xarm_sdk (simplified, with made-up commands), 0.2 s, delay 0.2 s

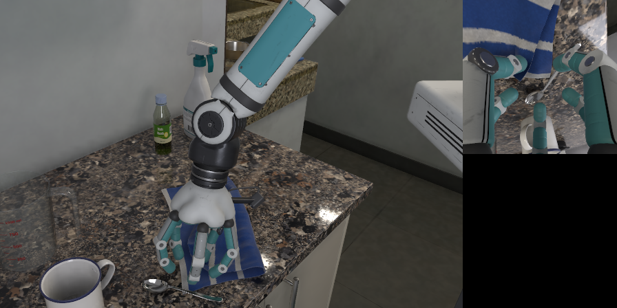R 14 619 43, -23 18 -96, -76 59 29, 59, tips 0 -38 147, 36 -11 147, 22 31 147, -22 31 147, -36 -11 146. Camera -525 635 583, 85 -12 -51, -11 -99 4
arm.set_servo_cartesian([13.6, 619.2, 43.3, 163.1, 0.0, -127.8])
arm.set_gripper_position(320)
arm.move_thumb(0.0, -37.5, 146.6)
arm.move_index(35.9, -11.3, 146.9)
arm.move_middle(22.3, 30.7, 146.7)
arm.move_ring(-22.2, 30.5, 146.6)
arm.move_little(-35.7, -11.4, 146.4)

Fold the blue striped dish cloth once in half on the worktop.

arm.set_servo_cartesian([0.6, 630.6, 43.8, 150.3, -0.1, -127.8])
arm.set_gripper_position(319)
arm.move_thumb(0.0, -37.6, 146.6)
arm.move_index(36.1, -11.3, 146.9)
arm.move_middle(22.2, 31.2, 146.9)
arm.move_ring(-22.1, 30.2, 146.7)
arm.move_little(-36.2, -11.4, 146.3)
